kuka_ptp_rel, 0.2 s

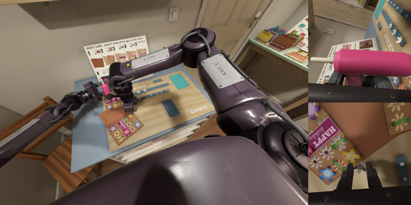R joints 98 13 -112 90 -70 7 91, 472 -25 53, 0 0 -100, 97 -24 0, 24. L joints 60 45 -83 79 -1 33 -15, 641 55 143, 39 -91 -11, -21 3 -98, 48. Torso joints 700. Base. Head -23 55. Camera 124 -27 600, 53 -22 -82, -38 -92 0

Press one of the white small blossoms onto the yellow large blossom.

R: PTP_REL {A1 -0.74, A2 -1.67, A3 1.01, A4 0.66, A5 -0.58, A6 -0.95, A7 4.79}
R: GRIP(20.5)
L: PTP_REL {A1 0.03, A2 -0.08, A3 0.00, A4 -0.04, A5 -0.05, A6 -0.05, A7 -0.01}
L: GRIP(47.0)
